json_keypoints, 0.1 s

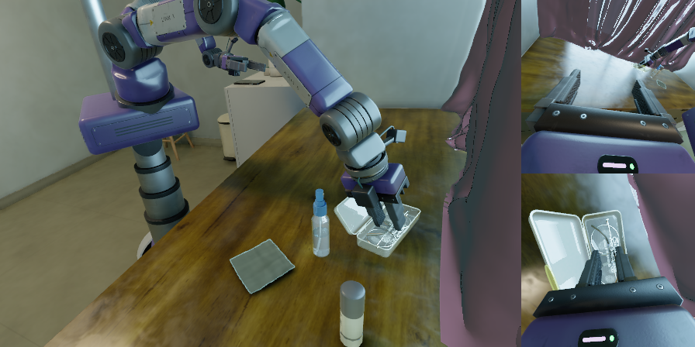R 342 -706 800, 36 -10 -93, 30 -93 22, 30. L 437 32 1004, 36 -92 -16, -90 -39 18, 94. Camera -50 -1037 1164, 35 82 -45, 89 -45 -11
{"right": {"points": [298.7, -694.8, 910.9, 334.7, -683.1, 794.3, 349.9, -729.4, 805.1]}, "left": {"points": [393.7, 142.1, 1022.9, 385.2, 9.8, 1014.2, 488.4, 53.8, 993.4]}}

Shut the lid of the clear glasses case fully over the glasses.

{"right": {"points": [297.2, -694.4, 917.1, 331.9, -678.7, 799.5, 349.8, -733.4, 812.3]}}
